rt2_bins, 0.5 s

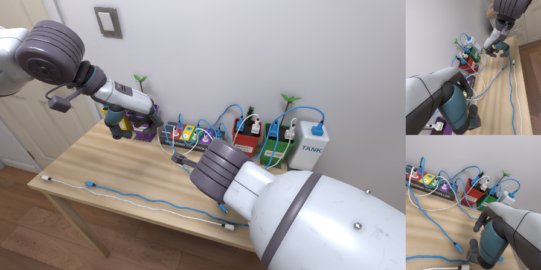R 677 -293 111, 0 1 -100, 93 -36 0, 10, tips 24 37 133, 26 80 135, 9 54 93. L 698 -20 235, 7 13 -99, -61 79 6, 12, tips 24 -35 133, 26 -81 135, 9 -54 93. Base. Camera 357 -289 578, 74 18 -65, 25 -97 2

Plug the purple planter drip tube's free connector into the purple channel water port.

0 126 125 82 128 128 126 234 128 128 128 128 128 128 128 128 128 127 107 132 131 131 124 228 128 128 128 128 128 128 128 128 128 128 128 128
